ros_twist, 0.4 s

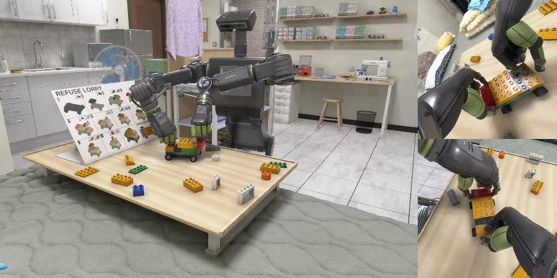R 533 -141 182, -51 -20 -84, 30 87 -39, 5, tips 15 32 124, 16 61 125, 6 44 75, -10 40 66, -21 39 59. L 515 -26 183, -1 1 -100, -98 -18 0, 38, tips 15 -11 124, 15 -84 125, 6 -45 62, -10 -43 56, -22 -42 51. Base. Camera 1533 406 529, -89 -34 -29, -36 93 0

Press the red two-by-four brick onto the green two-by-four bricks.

right_twist: {linear: {x: 0.001, y: 0.002, z: 0.008}, angular: {x: -0.01, y: -0.01, z: 0.00}}
right_gripper: {position: 0.011}
right_thumb: {thumb_x: 0.000, thumb_y: 0.000, thumb_z: 0.000}
right_index: {index_x: 0.000, index_y: 0.000, index_z: 0.000}
right_middle: {middle_x: 0.000, middle_y: 0.000, middle_z: 0.000}
right_ring: {ring_x: 0.000, ring_y: 0.000, ring_z: 0.000}
right_little: {little_x: 0.000, little_y: 0.000, little_z: 0.000}
left_twist: {linear: {x: 0.001, y: 0.001, z: 0.009}, angular: {x: 0.00, y: -0.01, z: 0.00}}
left_gripper: {position: 0.055}
left_thumb: {thumb_x: -0.001, thumb_y: 0.057, thumb_z: 0.003}
left_index: {index_x: -0.002, index_y: -0.052, index_z: 0.002}
left_middle: {middle_x: 0.000, middle_y: 0.003, middle_z: 0.013}
left_ring: {ring_x: 0.001, ring_y: 0.005, ring_z: 0.006}
left_little: {little_x: -0.002, little_y: -0.001, little_z: 0.004}
cmd_vel: {linear: {x: 0.000, y: 0.000}, angular: {z: 0.000}}
